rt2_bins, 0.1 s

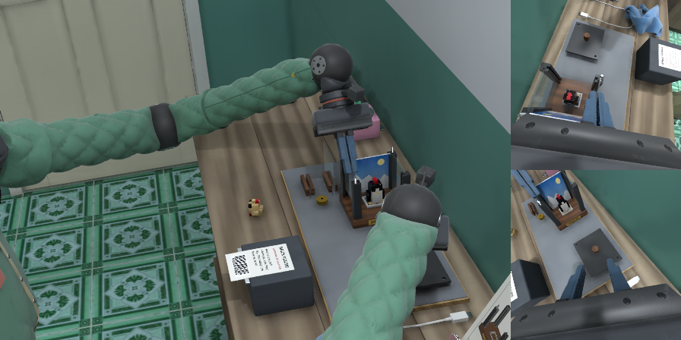R 842 -37 910, 21 59 -78, 94 -33 0, 40. L 801 230 906, 2 -60 -80, -100 -5 1, 2. Camera 518 -1003 1732, 6 84 -54, 99 -14 -9

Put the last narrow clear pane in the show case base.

0 128 128 128 128 128 128 162 128 128 124 128 128 128 255
